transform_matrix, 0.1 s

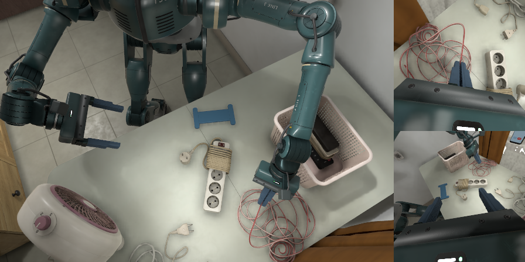R 483 -12 296, -9 86 -51, 99 10 -1, 88. L 601 389 101, 47 -19 -86, -37 -93 1, 2. Camera 746 217 911, -40 -4 -92, -8 100 -1
right matrix: -0.046 0.995 -0.090 0.483 0.503 0.101 0.858 -0.012 0.863 -0.006 -0.505 0.296; gripper: 0.088
left matrix: 0.802 -0.368 0.470 0.601 -0.314 -0.930 -0.193 0.389 0.508 0.007 -0.862 0.101; gripper: 0.002

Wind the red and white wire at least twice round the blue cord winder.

right matrix: -0.046 0.992 -0.120 0.487 0.481 0.127 0.867 -0.005 0.875 -0.018 -0.483 0.269; gripper: 0.048
left matrix: 0.762 -0.463 0.453 0.591 -0.386 -0.886 -0.256 0.371 0.520 0.020 -0.854 0.149; gripper: 0.000
